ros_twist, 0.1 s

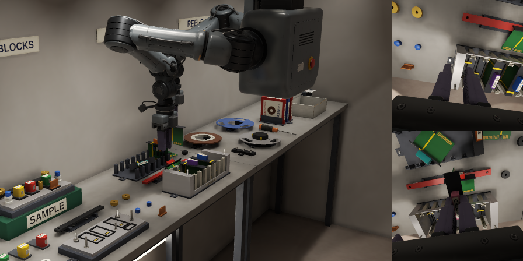R 452 -38 1061, 0 1 -100, 0 -100 -1, 11. L 357 153 1030, 0 0 -100, 1 -100 0, 24. Base. Camera -682 1680 1626, 49 -82 -28, -86 -52 1

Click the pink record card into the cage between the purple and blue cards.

right_twist: {linear: {x: -0.218, y: 0.057, z: 0.006}, angular: {x: 0.00, y: 0.00, z: 0.00}}
right_gripper: {position: 0.000}
left_twist: {linear: {x: 0.002, y: 0.016, z: 0.001}, angular: {x: 0.00, y: 0.00, z: 0.00}}
left_gripper: {position: 0.024}
cmd_vel: {linear: {x: 0.000, y: 0.000}, angular: {z: 0.00}}
